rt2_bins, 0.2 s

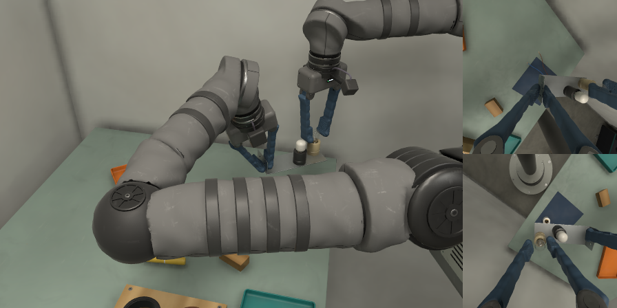R 449 231 202, 1 -1 -100, -39 92 -1, 31. L 407 360 162, 24 -29 -93, 10 -94 32, 1. Camera -326 551 733, 80 -13 -59, -17 -99 -1

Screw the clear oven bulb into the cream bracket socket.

0 128 128 128 128 128 128 221 128 128 128 128 128 128 254
